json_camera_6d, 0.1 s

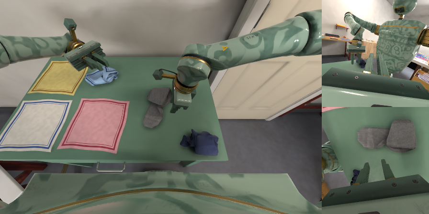R 48 -5 479, -18 49 85, 4 -86 50, 35. L -183 -131 380, 77 48 -42, -64 66 -40, 12. Base. Head 0 60. Camera 1303, 0 -50 -87
{"right": {"position": [0.048, -0.005, 0.479], "rotation": [-0.983, -0.126, -0.132, 0.043, -0.863, 0.503], "gripper": 0.035}, "left": {"position": [-0.183, -0.131, 0.380], "rotation": [-0.085, -0.573, -0.815, -0.636, 0.661, -0.398], "gripper": 0.012}, "base": [0.000, 0.000, 0.000], "head": [0.001, 1.047]}

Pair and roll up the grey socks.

{"right": {"position": [0.018, 0.011, 0.476], "rotation": [-0.983, -0.126, -0.132, 0.043, -0.863, 0.503], "gripper": 0.035}, "left": {"position": [-0.183, -0.131, 0.380], "rotation": [-0.085, -0.573, -0.815, -0.636, 0.661, -0.398], "gripper": 0.012}, "base": [0.000, 0.000, 0.000], "head": [0.001, 1.046]}
